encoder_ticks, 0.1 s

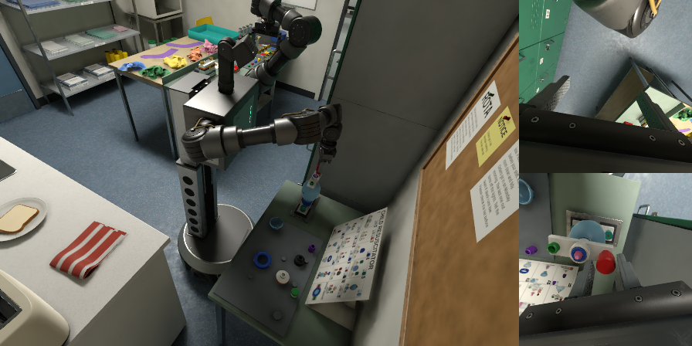R joints 109 -15 -107 73 -74 24 163, 503 87 993, 0 0 -100, -26 97 0, 37. L joints 140 -11 16 126 83 81 -161, 76 380 1361, -6 14 -99, -99 -12 4, 110. Torso joints 728. Base. Camera 484 -893 1807, -19 69 -69, 93 35 9
3286,1876,825,2875,1207,2322,3906,37,3642,1925,2230,3485,2991,2970,215,110,728,0,0,2048

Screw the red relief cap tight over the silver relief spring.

3287,1875,822,2874,1210,2324,3889,43,3642,1924,2230,3485,2991,2970,216,110,728,0,0,2048
